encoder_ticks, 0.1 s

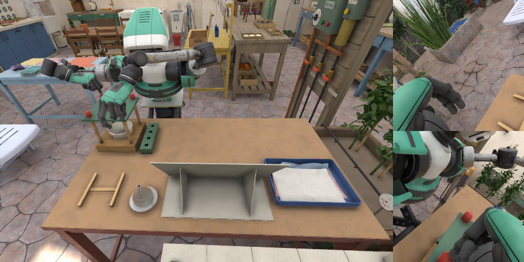R joints 111 95 -71 120 156 -93 -58, 299 -249 261, -14 28 -95, -15 94 30, 0, tips 21 44 80, 17 48 125, 6 44 75, -10 40 66, -22 38 59. L joints 139 21 -105 74 103 -52 26, 651 -20 326, 18 -12 -98, -85 49 -21, 43, tips 15 -18 124, 24 -76 126, 6 -76 126, -10 -40 66, -22 -40 59. Torso joints 162. Base. Camera 1163 283 696, -77 -3 -63, -2 100 -3
3309,3127,1238,3416,3821,992,1393,0,21,44,80,17,48,125,6,44,75,-10,40,66,-22,38,59,3632,2287,852,2885,3222,1453,2341,43,15,-18,124,24,-76,126,6,-76,126,-10,-40,66,-22,-40,59,162,0,0,2048

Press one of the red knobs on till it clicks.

3305,3129,1234,3420,3817,997,1388,0,22,44,81,17,48,124,6,44,75,-10,40,67,-22,38,59,3632,2287,852,2885,3222,1453,2341,42,15,-19,124,24,-76,126,6,-76,126,-10,-40,66,-22,-40,59,162,0,0,2048
